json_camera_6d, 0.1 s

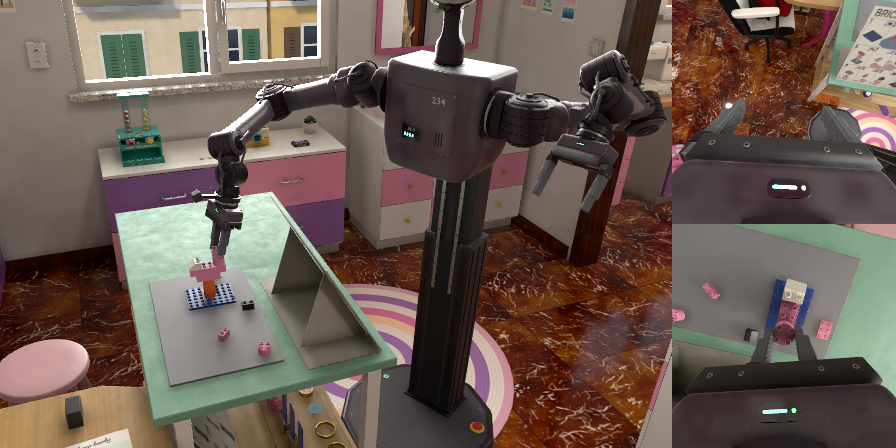R -316 65 1639, -22 93 28, -63 -36 69, 30. L 449 -54 1219, -46 89 5, -50 -31 81, 110. Base. Camera 961, 2 -89 -45
{"right": {"position": [-0.316, 0.065, 1.639], "rotation": [-0.740, 0.024, -0.672, -0.635, -0.356, 0.686], "gripper": 0.030}, "left": {"position": [0.449, -0.054, 1.219], "rotation": [-0.736, -0.345, -0.583, -0.499, -0.306, 0.811], "gripper": 0.110}, "base": [0.000, 0.000, 0.000]}

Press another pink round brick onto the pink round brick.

{"right": {"position": [-0.316, 0.065, 1.639], "rotation": [-0.740, 0.022, -0.672, -0.634, -0.356, 0.686], "gripper": 0.019}, "left": {"position": [0.449, -0.054, 1.219], "rotation": [-0.737, -0.344, -0.582, -0.498, -0.306, 0.811], "gripper": 0.110}, "base": [0.000, 0.000, 0.000]}
